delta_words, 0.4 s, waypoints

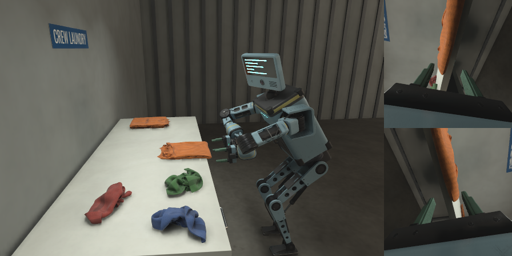R 147 685 1780, -99 10 -8, -10 -100 0, 64. L 155 686 1589, -99 9 -4, 9 100 0, 65. Base. Camera 1489, -1 29 96, 100 2 0

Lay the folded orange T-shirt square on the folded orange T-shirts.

R left 23 up 1 near 1 tipaway 0 close 3 L left 23 near 1 tipaway 0 close 14
